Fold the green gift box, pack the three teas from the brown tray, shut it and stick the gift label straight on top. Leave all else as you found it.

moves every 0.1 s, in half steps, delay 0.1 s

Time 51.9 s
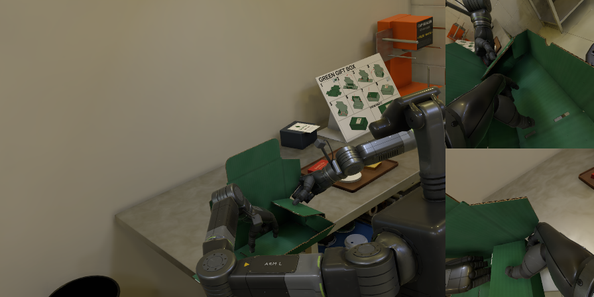C523 R525708622425548454467533589049t519503624i515589626m506544572r490540564l479540558e647663622 L499722592492599512419501442053t519499626i514404626m506456574r490460566l479461559e474681497

L529428482520444488500
L533432482520438486500
L538438485520438486500
L546454490520438486500t499501500
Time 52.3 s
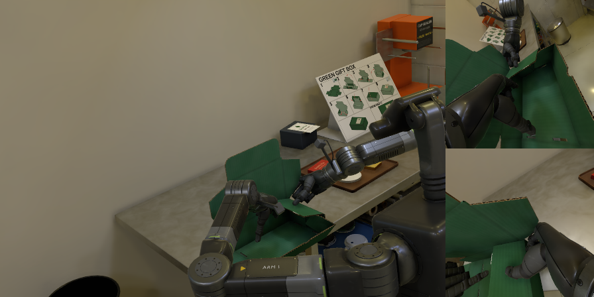C523 R525708622425548455467532589049t519503624i515589626m506544573r490540564l479540558e647663622 L505705588493597523449516416068t516511624i515400625m506456574r490460566l479461559e471675485

R500502498502500500500 L553472495522438487500
L561490500522436487500
L566500503524434485500
L570504505524432485500
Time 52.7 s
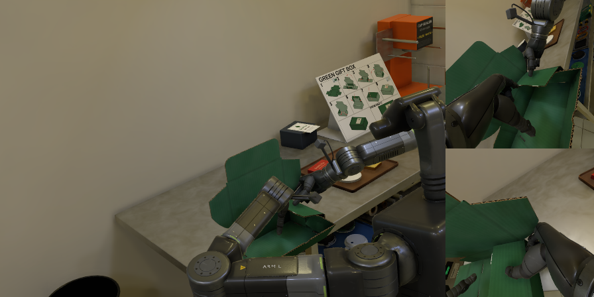C523 R525708622425548455467532589049t519503624i515589626m506544573r490540564l479540558e647663622 L515699587489594533492532406069t515512623i515400625m506456574r490460566l479461559e471674486

L572506505524430485500
L568506505522434487500
L562504504520442488500
L548504502515454492500e568514602
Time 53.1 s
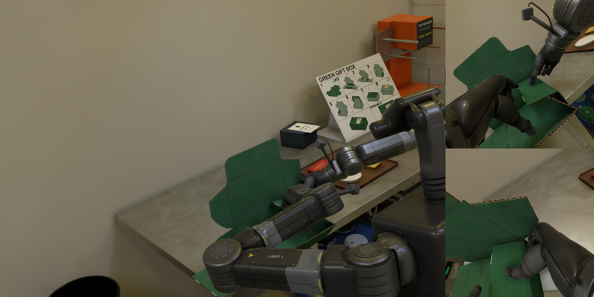C523 R525708622425548455467532589049t519502624i515589626m506544573r490540564l479540558e647663622 L528700588482589542534545418069t515512623i515400625m506456574r490460566l479461559e480682511

Ri500501500 L534504500509466495500e551484571
R500500498 L516502500504480499500e529474540
Le510484515
hold
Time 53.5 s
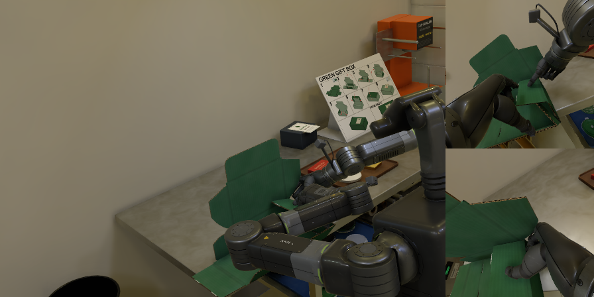C523 R525708622425548455467532589049t519502624i515589626m506544573r490540564l479540558e647663622 L537700589475586544559550437069t515512623i515400625m506456574r490460566l479461559e490680526

hold
L502514500498502500500t500499501
L504530502t500499500
L502532502500502498500
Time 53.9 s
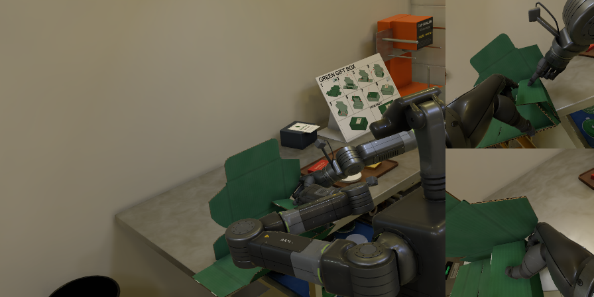C523 R525708622425548455467532589049t519503624i515590626m506544573r490540564l479540558e647663622 L537701590474586544560550437068t515511623i515400625m506456574r490460566l479461559e490681527

L498526500500502498500
L496524499
L496518501t500497501i500498499
Lt500496501
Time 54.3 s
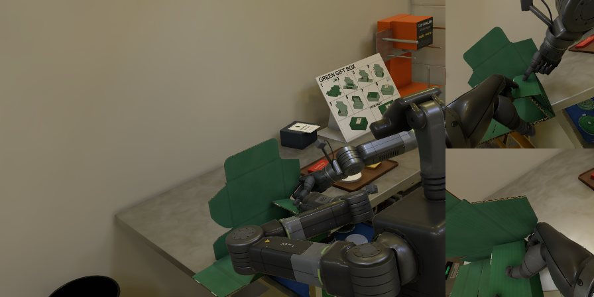C523 R525708622425548455467532589049t519503624i515590626m506544573r490540564l479540558e647663622 L537707590475587544559549436069t515512623i515400625m506456574r490460566l479461559e490685525

L498500500t500495501i500501500
L496500501498498500500t500494502
L496498503t500487503i500507502m500500499l500500499
L496498503498498498500t500473503i500520503m500500497r500500498l500500498
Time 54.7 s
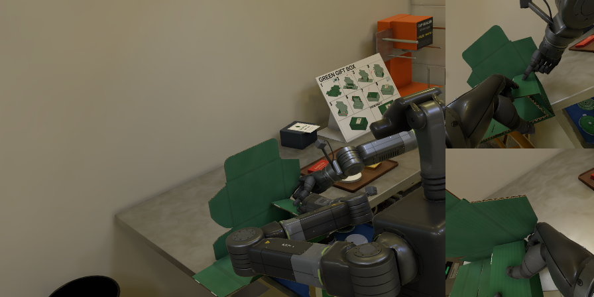C523 R525708622425549455467532589049t518503624i515590626m506544573r490540564l479540558e647664622 L537709591475587543560549436065t515509624i515402626m506456574r490460566l479461559e490685525

L496498503498498498500t502458499i502537500r500500497l500500497
L496498501t502453494i503546496m500500497e500492500
Rt500494500i500506499m500500502r500500502l500500501 L498496502500498500500t502465493i503536493m500500497r500500497l501499497
Rt500494500i500507499 L496498501t502478491i502520491m500500497r500500497
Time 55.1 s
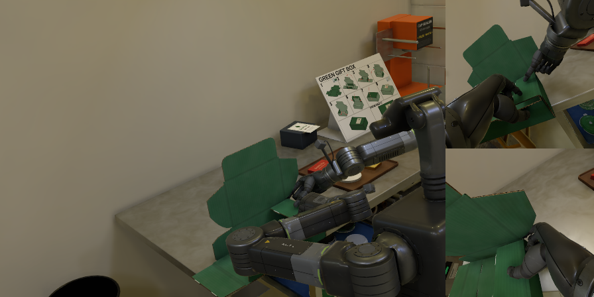C523 R525709622425549455467532589048t515504624i515590626m506544573r490540564l479540558e647664622 L536708592475587542561548437025t516480626i516425629m506456571r490460563l479461557e490684526

R501498496500498500500 L496500501500498500500t501496496i501501497m500500497l500499498
R502498496494490501500i500502500l500499501 L496500503502496500500t501502498i500497498m500500497r500500497l500500498
R506498499488482502500 L496500503t500508499i499490501m500500497l500500498
R508496503485478506500i499498501 L496502503502498500500t500511501i498485503m500500497r499499498l500499498
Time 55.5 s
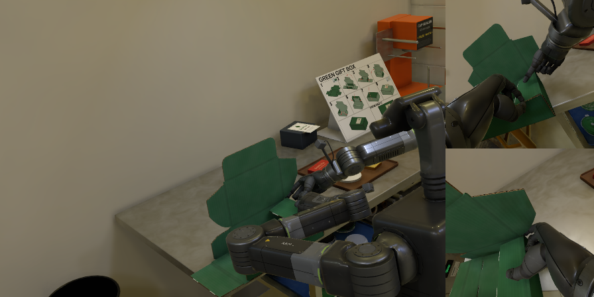C523 R525708621427548452464533587058t515499624i516599624m506544575r490540566l479539559e647663622 L535708593474587542562548438000t517462621i518447622m506456567r491460560l479460554e491684526

R505496505485476508500i499496501e508542503 Lt499515501i498482503m500500499l500499499
R504498502487474508500i499495501 L498502502502498500500t499517502i498482503m500500501r499498500l500500501
R508500501489472511500i500494501e506592501 L498502502t499516501i499484501m500500503r500499502l500501502
R509502505492464517500 L496504501502498500500m500500504r500500503l500501503
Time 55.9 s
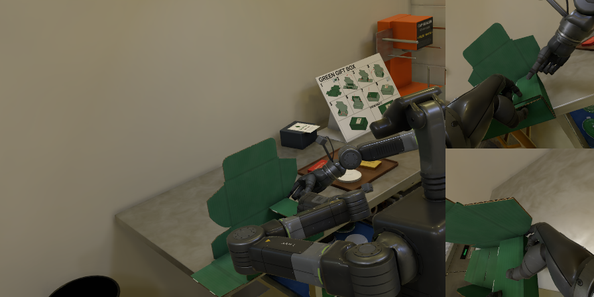C523 R527708622434538435449540576058t515498624i515599625m506544575r490540566l478539560e649669622 L535709594474586543563549440021t516478622i516427626m506456565r490459558l479459552e491685526

R511506511493456523500i500495501 L496504503502498500500t500504500i500496500r500500503
R509506509509462527500 L495504505504496502500t500499500i500501500m500500502l501500502
R508508503529474526500i500496501 L495506505504496502500r500500501
R507510495548486522500 L496504503t501500500i500499500m500500501r500500501
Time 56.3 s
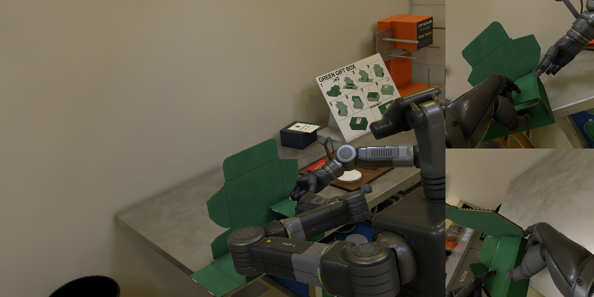C523 R529709624449528419425532558057t515498624i515596625m506544575r490540566l478539560e646688621 L534710595472586544563551442036t515488623i515417626m506456569r490459561l478460555e491685527

R503512490556496521500i500495501 L496502499502498500500l500500501
R501512490554500519500
R501508490545502514500e520498499 Lt500499500m500500501
R501506490531504510500e518490500 L496498501497500496500
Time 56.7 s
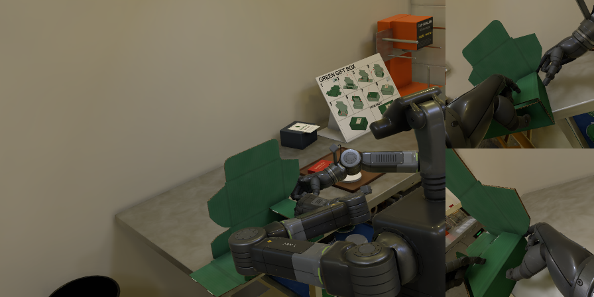C523 R530712624448548430419498559056t515498624i515596626m506544575r490540566l478539560e650692620 L533710595471585544564552443037t515489623i515417626m506456570r490459562l479460557e492686527

R499504490519508507500e514488500 L494498501491502489500t499500500m500500499
R499504490512510504500 L494496503488504482500t500500501m500500499
R499502490510510501500 L492496503488504480500
R499500490506508501500 L492496503488504480500t501499500
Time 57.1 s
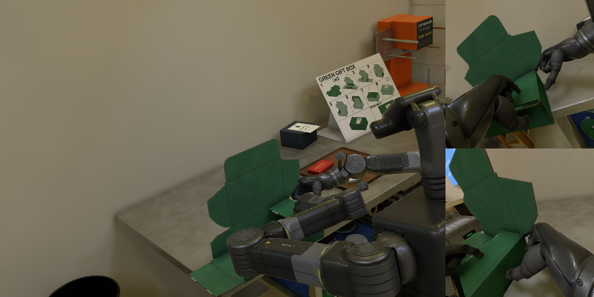C523 R530714623441556441423484562056t515498624i514595626m506544575r490540566l478539560e653689619 L533710596477589540566544440039t514491623i515417626m506456570r490459562l478460557e490686525

L492496503488504480500
Ri501496500 L494496503488504480500t501496499
R499498494 L494498503488504480500
L494500503489504478500t501495500e490500487
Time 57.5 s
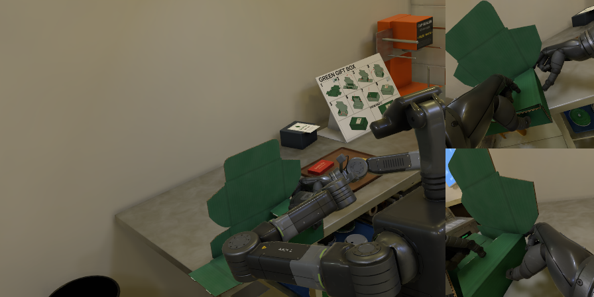C523 R530714623439557445425482564056t515498624i515595626m506544575r490540566l478539560e654687620 L532710596491594533570529435040t514492623i515417626m506456570r490459562l478460557e488687522

L494504501491502479500
L494504501491502479500t502496500
Ri501497501 L496506501491504479500
L496506501491506479500t502495500i500500501
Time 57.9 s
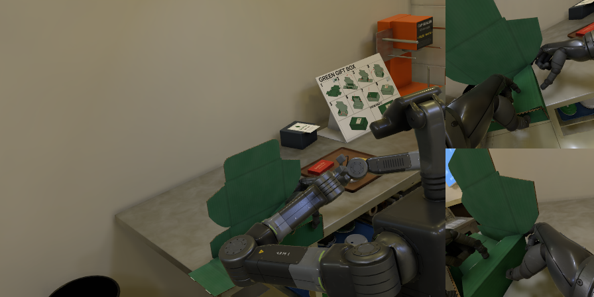C523 R530714623439557445425482564056t515498624i515594625m506544575r490540566l478539560e654687620 L531711597506597525572514432039t514491623i515417626m506456570r490459562l478460557e486688519

L496506501490506481500
L498508504490508481500
L499512504493510479500t501496499
L500516502496514481500
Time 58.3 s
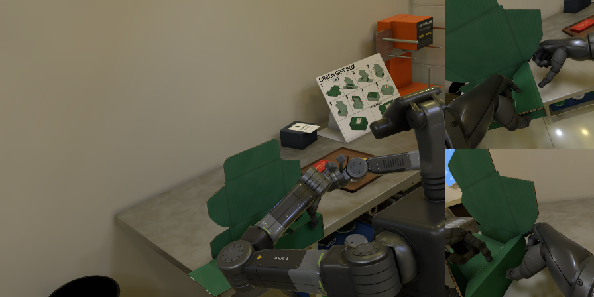C523 R530714623439557445425482564056t515498624i515595625m506544575r490540566l478539560e654687620 L531713597520596518569499428038t515490623i515417627m506456570r490459562l478460557e485690517

Ri500497501 L502518502500516484500i500500499
L504520502502518486500
L506520503504520488500
Ri501497500 L506516503503516490500i501501500
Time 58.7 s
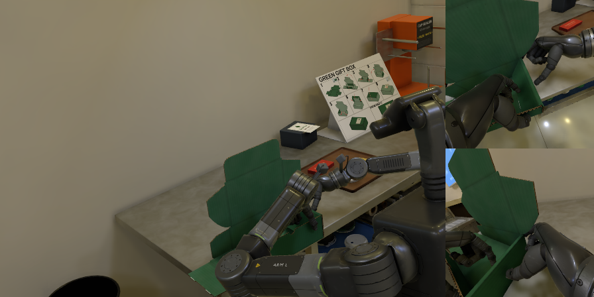C523 R530714623439557445425482564056t515498624i515595626m506544575r490540566l478539560e654687620 L532715598532594514561491422038t516489623i515416626m506456570r490459562l478460557e484694513

Lt500497500
hold
Lt501498500i501501500
Ri500498500
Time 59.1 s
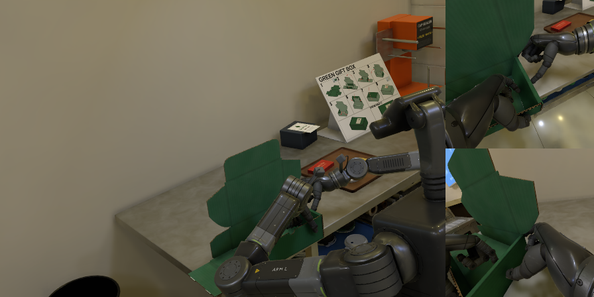C523 R530714623439557445425482564056t515498624i515595625m506544575r490540566l478539560e654687620 L533718599538592513554489417037t516489623i515416626m506456570r490459562l478460557e483696510

L508506501502502498500i501502500
Ri500498501 L517512506502504496500
L521514507502504496500t501498501i500502501
R499498494 L517508506t501498501
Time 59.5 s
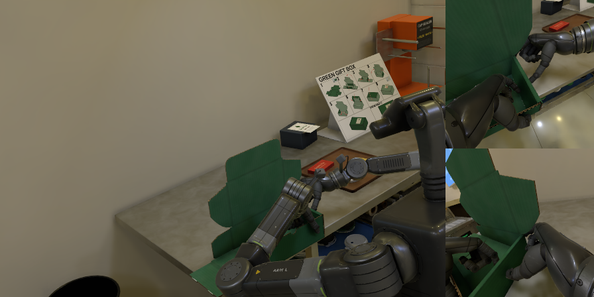C523 R530714623439557445425482564056t515498624i515595625m506544575r490540566l478539560e654687620 L535719600540591513553489416037t518489623i515417626m506456570r490459562l478460557e484697511

R497500494i500499500 L515506506t501498501i501500501
R495500491 L517506506e507498511
R493500491i501499500 L517506506t501497500i503499501e505498511
R491500489t503503501 L517506506i504498500
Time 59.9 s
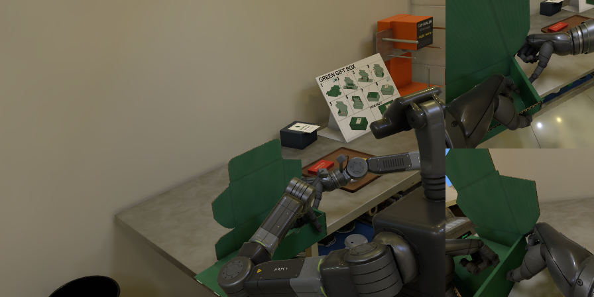C523 R530714623439557445425483564058t512496624i514595625m506544575r490540566l478539560e654687620 L536719601539591514554490416038t518490624i513419626m506456570r490459562l478460557e485697512

L519504507t501497499i505498500
R492500487t505505501 L519504509t501497499i506497500
R490502485t507505502 L521502509
Rt508506502 L523500509i506496501
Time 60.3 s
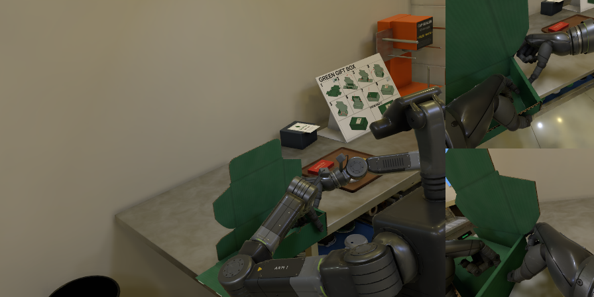C523 R530714623440557444425483564059t511495623i515594625m506544575r490540566l478539560e654688620 L537720601539591514555490417038t518490623i513419625m506456570r490459562l478460557e485697513

Rt509507502i501500500 L523502507t501496500i507496501
L520508505
Rt511508501 L516512500i507496501
L516516498
